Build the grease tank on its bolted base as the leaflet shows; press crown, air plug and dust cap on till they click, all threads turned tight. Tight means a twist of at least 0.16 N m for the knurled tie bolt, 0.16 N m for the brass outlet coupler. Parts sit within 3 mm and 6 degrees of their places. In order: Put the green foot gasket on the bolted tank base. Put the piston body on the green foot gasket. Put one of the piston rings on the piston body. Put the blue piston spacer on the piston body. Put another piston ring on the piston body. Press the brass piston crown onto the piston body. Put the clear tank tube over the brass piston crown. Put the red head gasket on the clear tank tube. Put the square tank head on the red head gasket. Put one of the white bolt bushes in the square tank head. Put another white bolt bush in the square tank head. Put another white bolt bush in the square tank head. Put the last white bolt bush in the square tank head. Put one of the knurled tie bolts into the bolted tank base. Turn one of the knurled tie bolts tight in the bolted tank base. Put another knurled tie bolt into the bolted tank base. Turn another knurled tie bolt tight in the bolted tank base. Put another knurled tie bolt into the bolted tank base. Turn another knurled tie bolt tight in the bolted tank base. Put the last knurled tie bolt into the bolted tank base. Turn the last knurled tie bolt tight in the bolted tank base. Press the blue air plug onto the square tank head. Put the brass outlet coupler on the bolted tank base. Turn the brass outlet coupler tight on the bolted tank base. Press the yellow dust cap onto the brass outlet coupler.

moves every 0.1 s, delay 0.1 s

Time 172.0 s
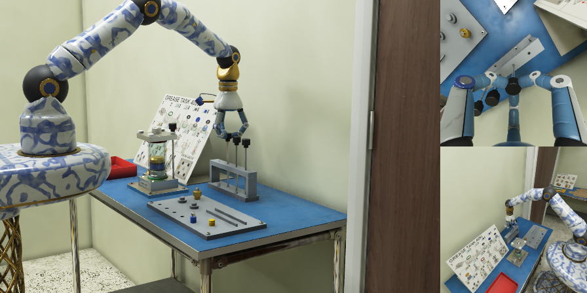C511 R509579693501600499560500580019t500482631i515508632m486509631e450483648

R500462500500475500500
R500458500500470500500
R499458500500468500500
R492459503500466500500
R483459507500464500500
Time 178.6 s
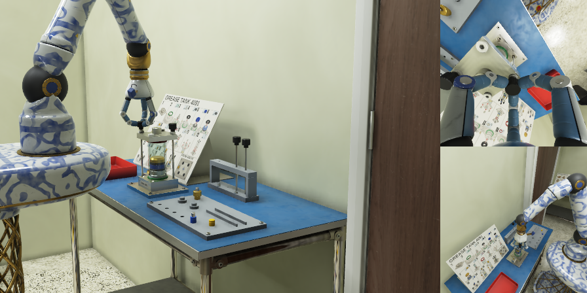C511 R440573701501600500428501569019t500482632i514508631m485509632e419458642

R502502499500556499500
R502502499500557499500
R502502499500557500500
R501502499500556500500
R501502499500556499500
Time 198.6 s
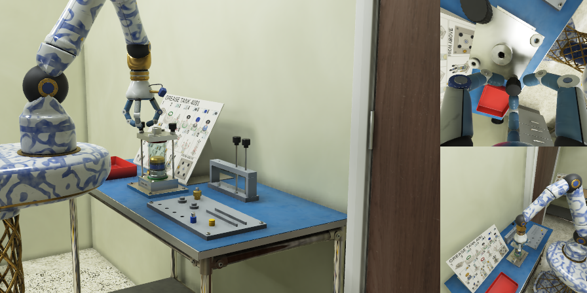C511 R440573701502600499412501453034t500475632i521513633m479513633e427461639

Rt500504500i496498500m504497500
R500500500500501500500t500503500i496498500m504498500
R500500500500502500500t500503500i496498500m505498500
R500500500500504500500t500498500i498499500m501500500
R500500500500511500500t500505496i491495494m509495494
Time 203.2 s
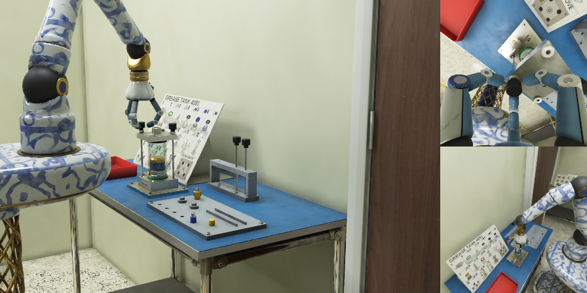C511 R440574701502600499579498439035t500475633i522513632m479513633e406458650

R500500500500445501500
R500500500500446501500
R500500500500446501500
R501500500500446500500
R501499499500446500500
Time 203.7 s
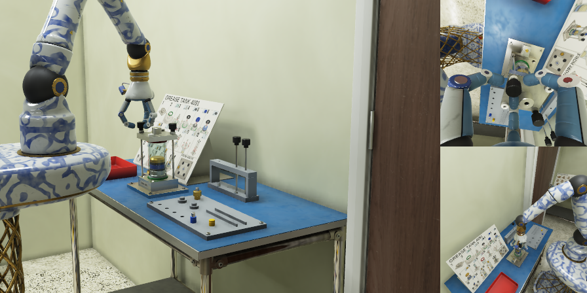C511 R440574701501600500592499539035t500475633i522513632m478513633e410458648

R500499499499445501500
R500500500499445501500
R500500500500446501500
R500500500500446501500
R500500500500446500500
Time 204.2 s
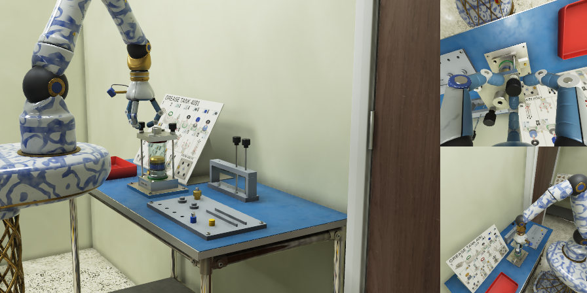C511 R440574701501600499511501599035t500475633i522513632m478513633e414458645

R500500500500446500500
R500499500500446501500
R500499500500446501500
R500500500500446501500
R500500500500445500500
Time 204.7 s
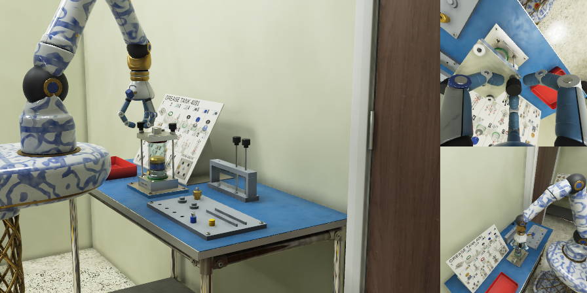C511 R440574701501600500426501568035t500475633i522513632m478513633e419459642

R501499500500449500500
R500500499500469500500
R500500499500490500500
hold
hold
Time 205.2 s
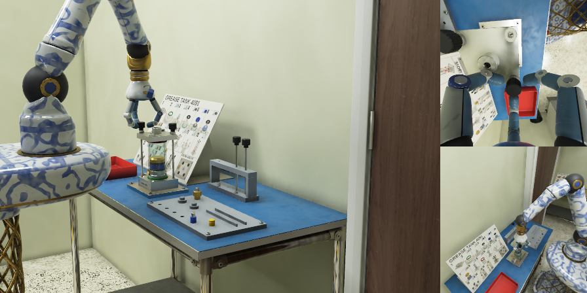C511 R440574701502600499400502503035t500475633i522513632m478513633e423460640

R500500500500501500500t500503500i498499500m502498500
Rt500506500i496498500m504497500
R500500500500501500500i496498500
Rt500504500i496498500m504497500
R500500500500502500500t500503500i496497500m504498500
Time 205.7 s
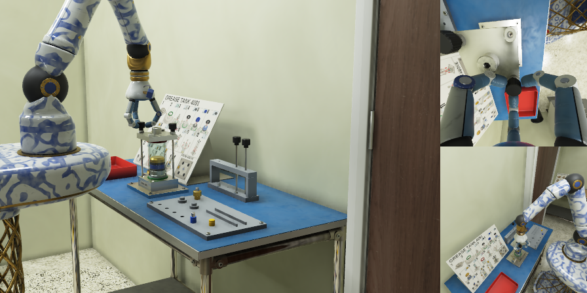C511 R440574701502600499400502504026t500480633i519511632m482511633e423460641

R500500500500504500500t500501500i496497500m504498500
R500500500500511500500t500498500i498499500m500500499
R500500500500522500500t500505496i491495494m509495494
R500500500500536500500t500513491i483491486m517489486
R500500500500548500500t500518487i477487479m523486479
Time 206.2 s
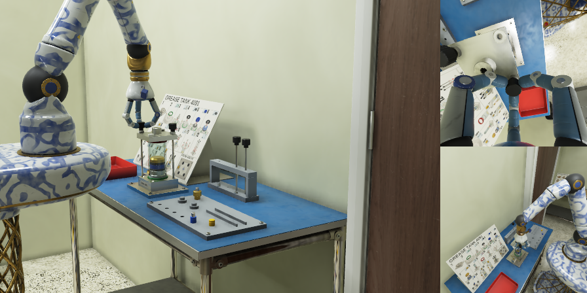C511 R440574701501600499405502531020t500482632i516508632m485509632e422459641

R500499500500553499500t500516489i478488481
R500499500500555499500m522487481
R500499500500555500500
R500499500500555500500m522487480
R500499500500555499500
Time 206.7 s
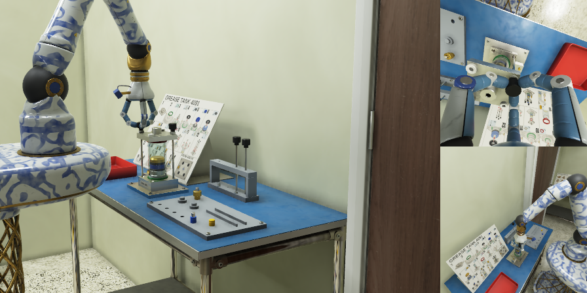C511 R440574701501600499478501598019t500482631i515508632m485509632e417458644

R500499500500554499500
R500499500500554499500
R500499500500554499500
R500499500501555499500
R500499500501555499500
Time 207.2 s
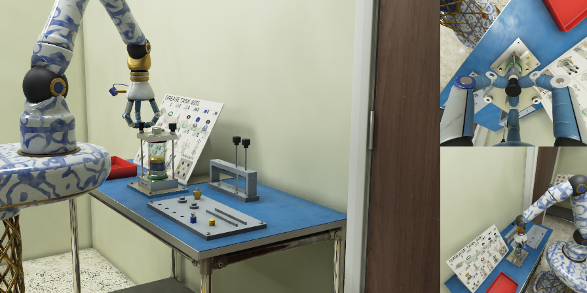C511 R440574701502600499574499567019t500482631i515508632m485509632e412458647

R500499500500555500500
R500499500500554500500
R499499500500555499500
R499499500500555499500
R500499500500555499500
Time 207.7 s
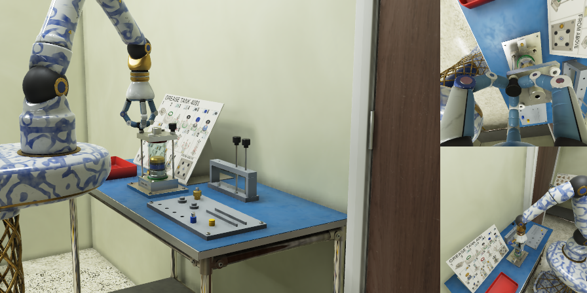C511 R440574701501600500595499468019t500483631i515508632m485509632e408458649

R499499500500554499500
R499499500500555499500
R500499500500551499500
R500500501500531499500i476490480e499500501
R500500501500511500500
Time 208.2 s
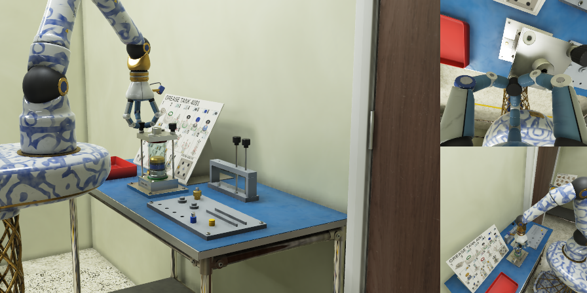C511 R440574701502600500527499404020t500483632i518507632m487511632e404458651

Rm519483480
hold
R501500500500502500500
R501500500500512500500i474492480
R501500501500521500500
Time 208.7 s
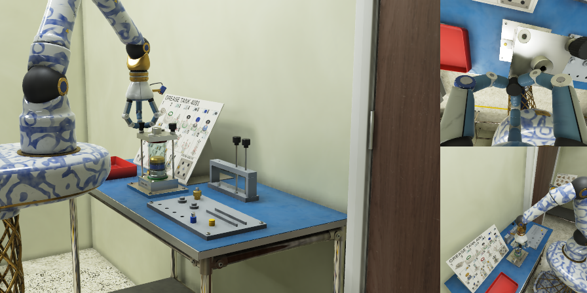C511 R440574701502600500519499402020t500482632i518506632m488512632e404458651

R501500501500515500500i473494479m518481479
R500500500500506500500
hold
Ri472496479m517478479
Rt500512492i477494484m516484484
Rt500504498i492499496m505493496
Rt500499500i500500501m500501500
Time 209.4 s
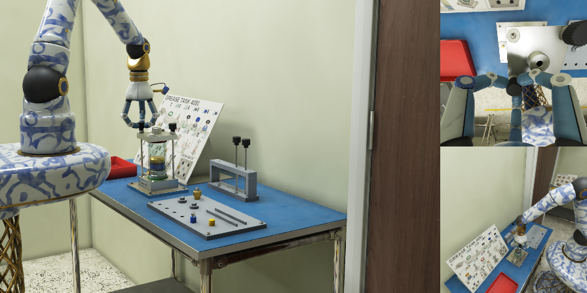C511 R440574701502600500502499400021t500482632i519504632m488514632e403458651

R500499500i501501500m499501500
R500498500t500498500i502501500m498501500
R500491500t500497500i502502500m497500500
R502483500t500494500i504504500m493502500
R510477498t500494500i504506500m492500500
R520475495i502506500m493499500
R533484492
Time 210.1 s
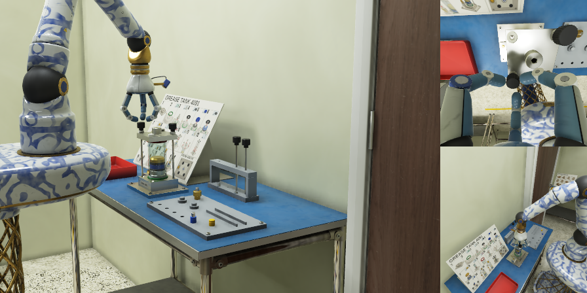C511 R441568701502600500501500400030t500477632i522507633m483516632e403456648

R544496490500497501500i500503500m498498500
R546504490499481501500t500499501
R543507490500463500500i500501500
R541507490500455500500
R541507490500452500500
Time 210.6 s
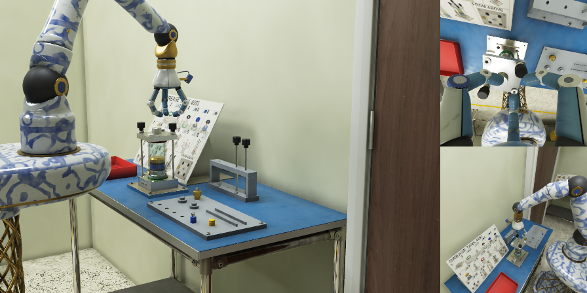C511 R464564695501600499530499405037t500473633i523513633m478513632e412459649

R541508491501452500500
R541507490501452500500
R541507490501452500500
R541507490501452500500
R541507490501452499500
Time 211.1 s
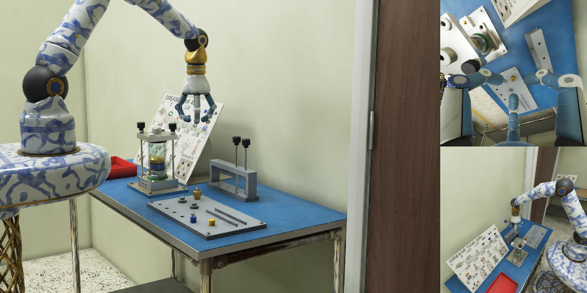C511 R487568690501600499594499467037t500473633i523513633m478513632e429466650

R540508490500452499500
R540508491500452499500
R539507491501455500500
R532505492501463500500
R523504494500473499500
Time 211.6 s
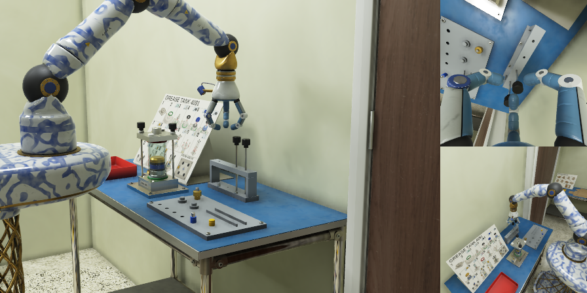C511 R509572684501600499584500555037t500473633i523513633m478513632e446477645

R511502497500485499500
hold
R500500500
hold
hold
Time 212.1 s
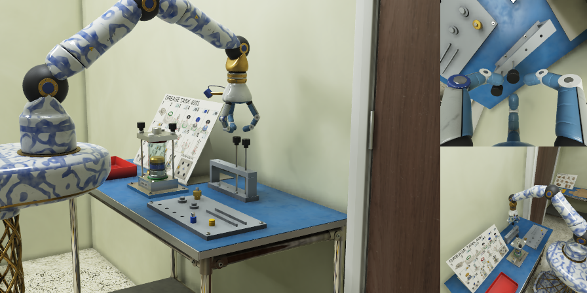C511 R516574683501600499567500575037t500473633i523513633m478513632e451481644

R500504499
R500509499
R501512500
R500513500
R500511500
